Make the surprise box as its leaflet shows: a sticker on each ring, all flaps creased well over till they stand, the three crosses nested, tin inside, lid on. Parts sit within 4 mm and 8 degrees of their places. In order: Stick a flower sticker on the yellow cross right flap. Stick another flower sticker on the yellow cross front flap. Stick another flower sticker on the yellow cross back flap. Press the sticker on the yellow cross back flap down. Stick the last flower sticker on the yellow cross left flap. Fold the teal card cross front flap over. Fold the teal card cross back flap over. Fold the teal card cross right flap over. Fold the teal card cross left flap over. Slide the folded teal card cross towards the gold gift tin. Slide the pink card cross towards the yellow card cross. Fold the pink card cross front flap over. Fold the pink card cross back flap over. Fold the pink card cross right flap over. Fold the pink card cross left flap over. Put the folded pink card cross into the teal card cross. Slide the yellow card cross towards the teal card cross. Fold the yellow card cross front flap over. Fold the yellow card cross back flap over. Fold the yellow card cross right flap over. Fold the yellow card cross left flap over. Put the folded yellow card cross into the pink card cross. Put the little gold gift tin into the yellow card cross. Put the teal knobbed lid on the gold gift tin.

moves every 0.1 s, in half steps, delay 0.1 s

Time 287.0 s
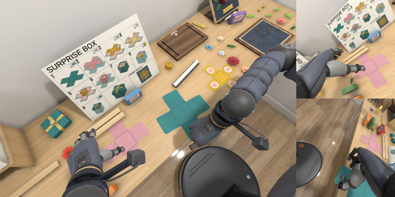C566 R548641270527596505417526451031t516515608i516579608m506543574r490540566l479539559e612607333 L465611255500600500561500421076t573461612i524370611m504370619r486378616l469392600e482609171

Lt480453472l492487487
Lt483482491i500497496m501494494r499494495l496495495
Lt492498501i497507507m500506505r500501501l498498497
Lt495512509i491537523m499543522r501523516l500508507
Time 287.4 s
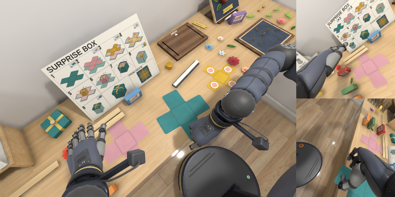C566 R548641270527596505417526451031t516515608i516579608m506543574r490540566l479539559e612607333 L465611255500600500561500421030t561400577i526361602m504348603r483358601l461379588e482609171

Lt489527512i492569525m500589508r504574513l505542517
Lt478539507i496577513m502592469r506594477l514574498
Lt469541495i499550501m503558453r506568449l516568465
Lt477528492i499521497r502524455l504536459
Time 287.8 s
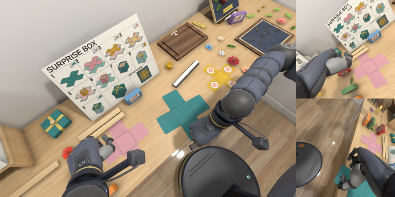C566 R548641270527596505417526451031t516515608i516579608m506543574r490540566l479539559e612607333 L465611255500600500561500421000t541432588i517437628m505449598r488450599l473443598e482609171

Lt486516494i500505499r501503481l505506474
Lt494504497i500503499m500501494r500500494l503500494
Rt500501500 Lt498502499i500503499m500500496l501500496
Rt514508503i500508504m500500506r500500501 Lt498502500i500504499
